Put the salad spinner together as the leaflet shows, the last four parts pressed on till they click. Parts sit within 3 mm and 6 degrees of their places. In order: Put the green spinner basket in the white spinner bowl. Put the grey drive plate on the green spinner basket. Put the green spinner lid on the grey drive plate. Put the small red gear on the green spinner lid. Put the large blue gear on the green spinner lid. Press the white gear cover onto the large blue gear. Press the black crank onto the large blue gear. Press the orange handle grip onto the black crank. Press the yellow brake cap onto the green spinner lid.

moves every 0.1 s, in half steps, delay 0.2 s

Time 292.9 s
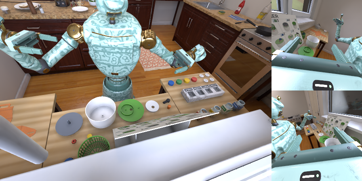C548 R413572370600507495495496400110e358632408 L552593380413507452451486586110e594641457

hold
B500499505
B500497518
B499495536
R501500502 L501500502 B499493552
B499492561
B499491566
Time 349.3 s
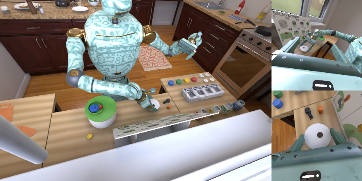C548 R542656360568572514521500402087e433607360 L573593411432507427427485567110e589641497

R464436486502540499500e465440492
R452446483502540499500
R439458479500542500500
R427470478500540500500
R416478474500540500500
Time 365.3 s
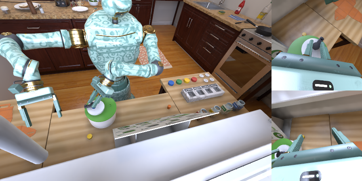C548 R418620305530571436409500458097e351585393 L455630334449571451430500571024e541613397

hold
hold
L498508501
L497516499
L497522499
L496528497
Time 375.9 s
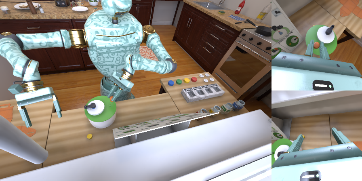C548 R418620305530571436409500458097e351585393 L476624340450570449428500570020e561611403

L419494484498512501500
L446500489498510501500
L468504493
L488504497501502502500
hold
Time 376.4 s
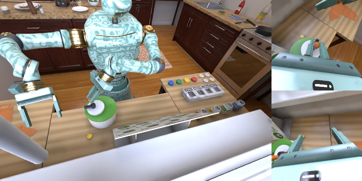C548 R418620305530571436409500458097e351585393 L452622336444570455438500578020e541607396

hold
hold
hold
hold
L489500492
L479502484
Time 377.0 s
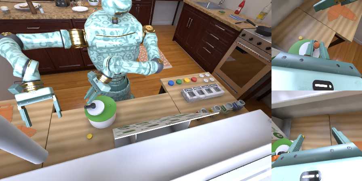C548 R418620305530571436409500458097e351585393 L451623335443570456439500579020e540607396

L476502483
L480502487
L490502494
L497506499
L501510502
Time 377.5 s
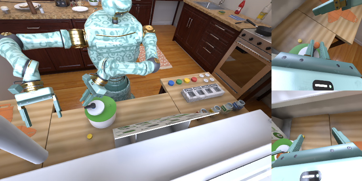C548 R418620305530571436409500458097e351585393 L446624332444570456439500579020e534606395

L501514502
L500512500
L500510500
L499506503
L501502502
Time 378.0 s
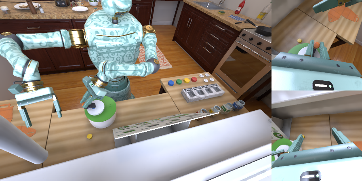C548 R418620305530571436409500458097e351585393 L446627331444570456438500579020e534608396

hold
L500502500
hold
L503508501
L503514501
L504520500
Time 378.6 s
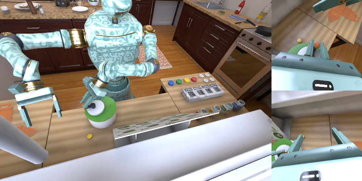C548 R418620305530571436409500458097e351585393 L446627331443570456439500579020e534609396

L505524502
L507526501
L506524499
L504514498
L502506499
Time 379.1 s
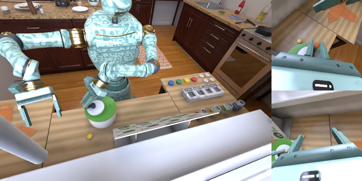C548 R417620306530571436409500458097e351585393 L446627332442568455439501579020e535610396

L500504500
hold
hold
hold
L503504501501500497510
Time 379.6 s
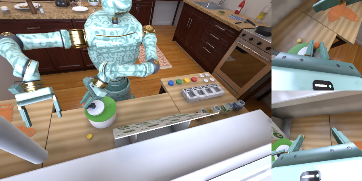C548 R418620305530571436409500458097e351585393 L446627331443569456439500579020e534609396

hold
L501500502500500500500
hold
L501494502
L500478500
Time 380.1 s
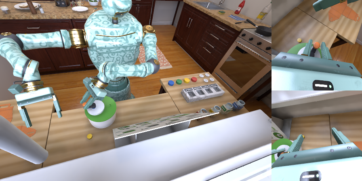C548 R418620305530571436409500458097e351585393 L446628332443570456439500579030e534609396

L501462502
L499468503
L499486503e495498498
hold
hold
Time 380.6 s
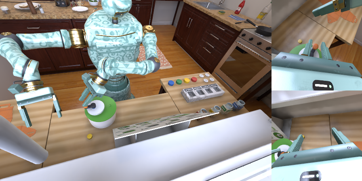C548 R418620305530571436409500458097e351585393 L446622332444570456439500579030e534605395

hold
L499498503500500500470
hold
L500500500
hold
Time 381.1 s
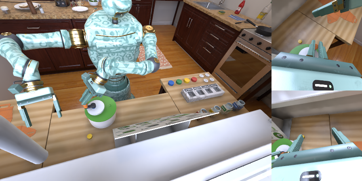C548 R418620305530571436409500458097e351585393 L446622332443570456439500579000e533606395

L501504502
L501512502
L501512502
L500506500
hold
hold
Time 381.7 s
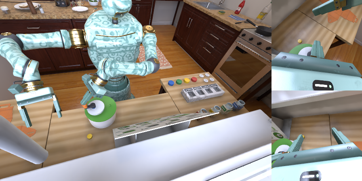C548 R418620305530571436409500458097e351585393 L446624332443570456439500579000e534607395

L500510500
L500518500
L503526501
L504532498
L505534496
L505530496
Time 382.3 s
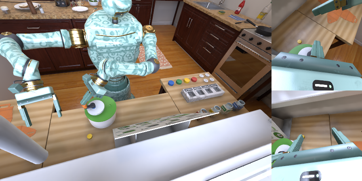C548 R418620306530570436409500458097e351585393 L446624332442568455439500579000e534608396

L503518496
L503504496
L501502497
L500502500
hold
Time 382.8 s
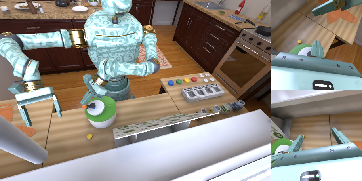C548 R418621305530571436409500458097e351585393 L446624332442569455439500579000e534608396

hold
L502514499
L502526499
L504536500
L505544497
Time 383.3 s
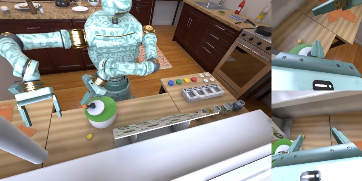C548 R418620305530571436409500458097e351585393 L446624332443569456439500579000e534607395

L504546494
L504542494
L505524496
L503504496
L501502497
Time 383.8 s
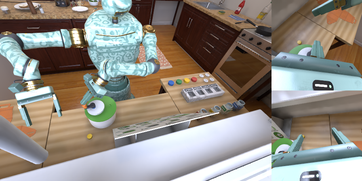C548 R418620306530570436409500458097e351585393 L446624332441566454439501579000e535610396

L500502500
hold
hold
L504484500502498499500
R502502499 L512468501502496499500
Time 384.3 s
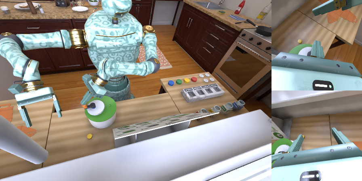C548 R418620305530571436409500458097e351585393 L446624332443569456439500579000e534607395

R514506502500494500500 L546468504499490498500
R532512502500484500460 L585482506499486498500e569502509
R555520500500474500460 L609494505500484500500e586514516
R572526501500468500460 L614500505502484499500
R579532502500462500486 L612502506502484499500
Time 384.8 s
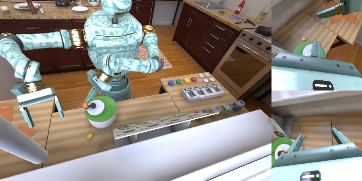C548 R421622305533571438412500453085e352584391 L455619332447570452434501575000e541605396

R579534502500460500500e533490462 L612502506500484500500
R574538502498460501500 L614502505500484500500
R564542504498462501500 L610502507502486499500
R554548505500462500500 L599502508502486499500
R545554505500460500500 L585502506502488499540
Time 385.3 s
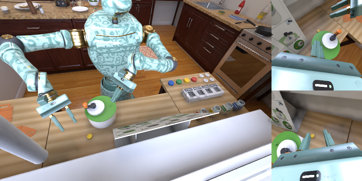C548 R440631305552571452432500427044e360582382 L485619333454570445423500564000e564607403

R534562506500460500500 L562502504502490499500
R523566507499462498500 L538500501
R514566506499464498500 L519500502
R507560505500470500500
R503544505500478500500
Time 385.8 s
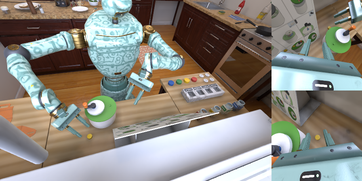C548 R451646306565571473461500408044e368590374 L505619334460571442418500557040e576608411

R500528504499486498500
R500512504497492499500
hold
R500498500
hold
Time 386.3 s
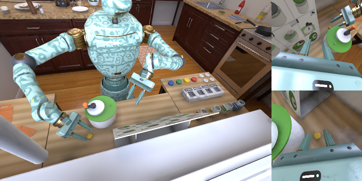C548 R452657307569570485479500402044e371598371 L505619335460571442418500557040e577608411

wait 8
R504512503501500502500
R506524504
R508528503
R505522502
R503512501
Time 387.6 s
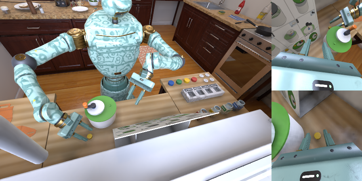C548 R453659308569571485479500402044e372598371 L505619335460571442418500557040e577608411

R502502499
hold
R501500502500500500491
hold
hold
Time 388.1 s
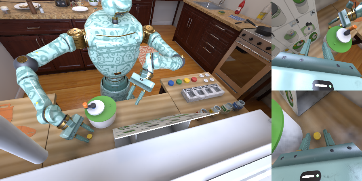C548 R454662307569571485479500402044e373600370 L505619335460571442418500557040e577608411

hold
R498500501500500500465
hold
hold
hold
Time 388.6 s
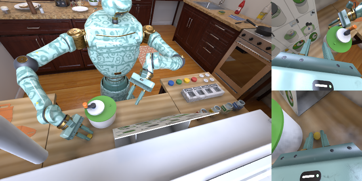C548 R454662308569571485479500402024e373600370 L505619335460571442418500557040e577608411

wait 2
R500482500
R500460500500502500500
R501432502500504500500
R501414506500506500500e485452510 L499498503
R506404517500506500500
R515404531500508500500
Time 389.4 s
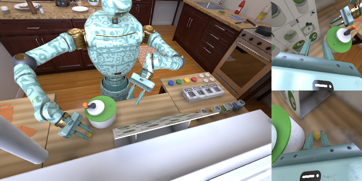C548 R454655307569571484477500403024e372597371 L505619334460571442418500557040e577608411

R524418550500508500500
R533436568500508500500
R541452580500506500500
R544466586500506500500
R544478587502506499500
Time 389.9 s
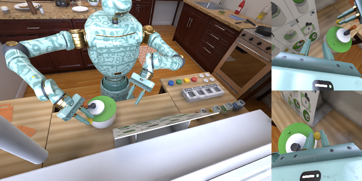C548 R459633317567571479470500405024e367585375 L505619335460571442418500557040e577608411

R543488588502508499500e502474504
R536506578502508499500e506480499
R527522560500506500500e508490494
R514530538502504499500
R504524518
